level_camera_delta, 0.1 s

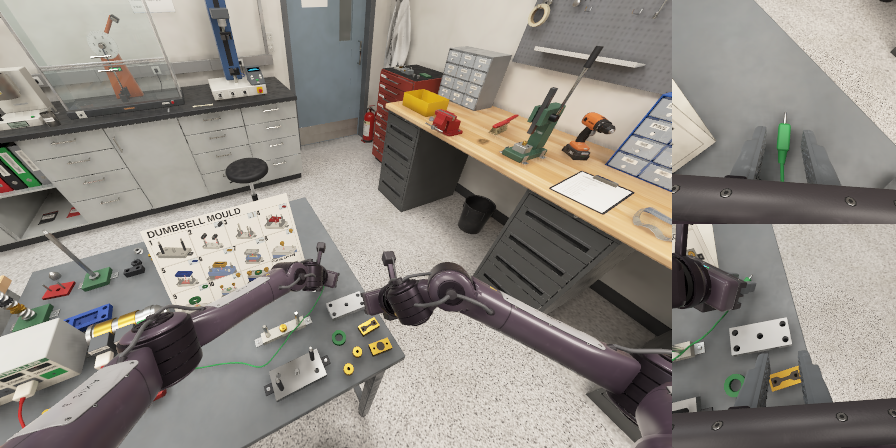R 102 590 352, -16 82 55, 96 0 28, 28. L -33 734 516, 18 80 57, 95 0 -31, 35. Base. Camera 757, 0 69 73, 100 0 0

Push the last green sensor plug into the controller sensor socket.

R500500500 L501509501 B500500500
